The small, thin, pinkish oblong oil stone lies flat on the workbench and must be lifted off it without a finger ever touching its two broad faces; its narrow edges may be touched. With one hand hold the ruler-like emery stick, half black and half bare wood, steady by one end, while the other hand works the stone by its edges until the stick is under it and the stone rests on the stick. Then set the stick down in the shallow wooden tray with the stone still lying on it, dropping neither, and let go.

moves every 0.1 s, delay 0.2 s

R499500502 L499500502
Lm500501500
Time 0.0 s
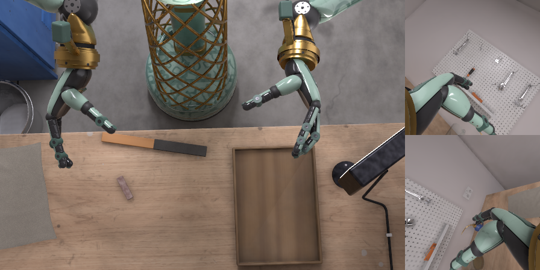C581 R455661278551503414422544455081t513490603i518589604m503590605e406651354 L524660284429493430430518569081t513510603i518411604m503411605e582669363

Li498500500m500516499
Li496500500m500537488
Li496500500m501547468
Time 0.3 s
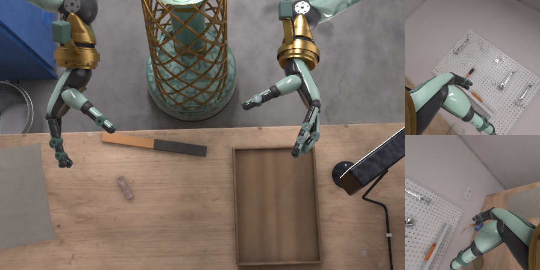C581 R455661278551503414422544455081t513490603i518589604m503590605e406651354 L524660284429493430430518569081t513510603i518411604m503411605e582669363

Li497500500m502537463
Lm501517472
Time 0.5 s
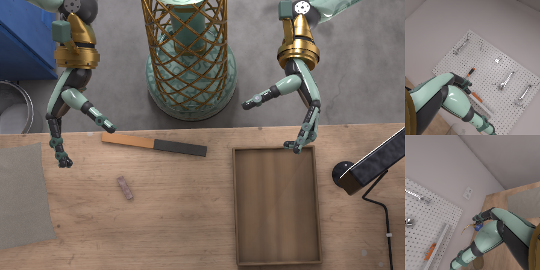C581 R455661278551503414422544455081t513490603i518589604m503590605e406651354 L524660284429493430430518569074t513510603i515411604m503437600e582669363

hold
Lm500502494
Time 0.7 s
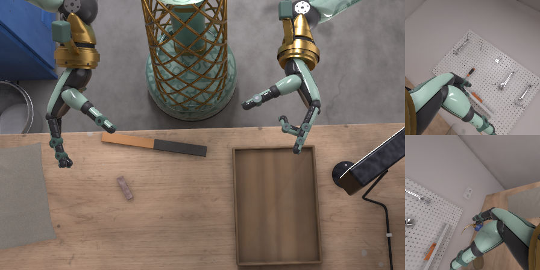C581 R455661278551503414422544455081t513490603i518589604m503590605e406651354 L524660284429493430430518569062t513510603i514411604m505461573e582669363

Lm500500496
Rm500499500
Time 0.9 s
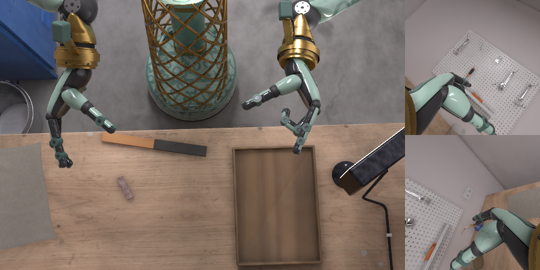C581 R455661278551503414422544455081t513490603i518589604m503590605e406651354 L524660284429493430430518569061t513510603i513411604m505463566e582669363

Ri498500500m500484499
Ri496500500m500463488
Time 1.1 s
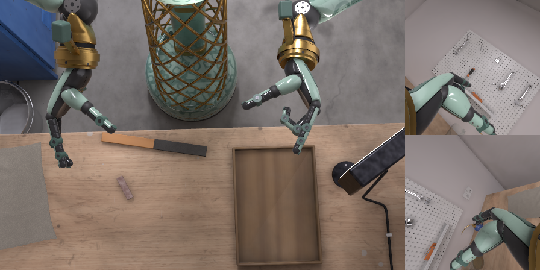C581 R455661278551503414422544455081t513490603i518589604m503590605e406651354 L524660284429493430430518569061t513511603i513411604m505464563e582669363

Ri496500500m501452468
Ri497500500m502463463
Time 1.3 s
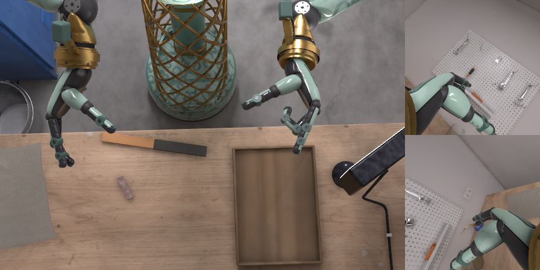C581 R455661278551503414422544455081t513490603i517589604m503581605e406651354 L524660284429493430430518569061t513511603i513411604m505463563e582669363

Rm501483472
hold
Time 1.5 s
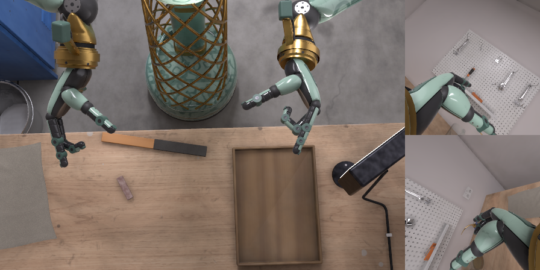C581 R455661278551503414422544455065t513490603i514589604m504546586e406651354 L524660284429493430430518569061t513511603i513411604m505463563e582669363

Rm500498494
R499500501t500501500m500500496 Lt500499500
